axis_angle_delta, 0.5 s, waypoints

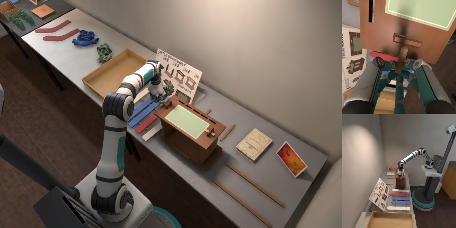R 628 305 295, -1 -1 -100, -77 64 0, 11, tips 0 -19 145, 17 -1 144, 6 9 142, -4 9 142, -12 -1 142. Base. Camera 57 -441 1365, 40 46 -79, 67 -73 -9

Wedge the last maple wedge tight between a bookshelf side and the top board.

position: 0.0 -1.2 -0.1; rotation: -0.06 0.06 1.00 1.0; gripper: 0.0; thumb: 0.0 1.4 -0.7; index: -0.9 -0.9 -0.3; middle: -0.2 -0.3 -0.2; ring: 0.0 -0.5 -0.2; little: 0.7 0.1 -0.4
base: 0.0 0.0 0.0
